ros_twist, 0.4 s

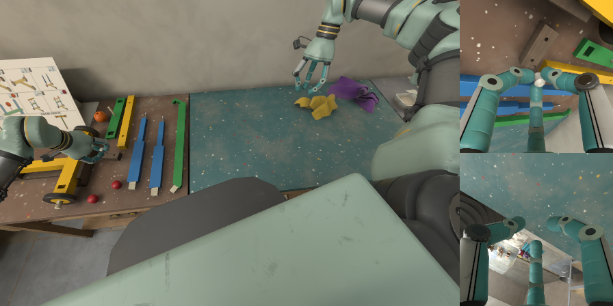R 471 -464 240, -25 23 -94, -27 -95 -16, 32, tips 0 -25 147, 21 12 147, -21 12 147. L 589 302 88, 33 -14 -94, 75 64 17, 12, tips 0 15 146, 9 -6 144, -14 -8 146. Base. Camera 90 -26 647, 48 -19 -86, -37 -93 0

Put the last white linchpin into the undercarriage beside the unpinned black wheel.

right_twist: {linear: {x: 0.000, y: 0.000, z: 0.000}, angular: {x: 0.00, y: 0.00, z: 0.00}}
right_gripper: {position: 0.032}
right_thumb: {thumb_x: 0.000, thumb_y: 0.000, thumb_z: 0.000}
right_index: {index_x: 0.000, index_y: 0.000, index_z: 0.000}
right_middle: {middle_x: 0.000, middle_y: 0.000, middle_z: 0.000}
left_twist: {linear: {x: -0.203, y: 0.102, z: 0.008}, angular: {x: -0.21, y: -0.03, z: 0.14}}
left_gripper: {position: 0.009}
left_thumb: {thumb_x: 0.000, thumb_y: 0.000, thumb_z: 0.000}
left_index: {index_x: 0.000, index_y: 0.000, index_z: 0.000}
left_middle: {middle_x: 0.000, middle_y: 0.000, middle_z: 0.000}
cmd_vel: {linear: {x: 0.000, y: 0.000}, angular: {z: 0.000}}
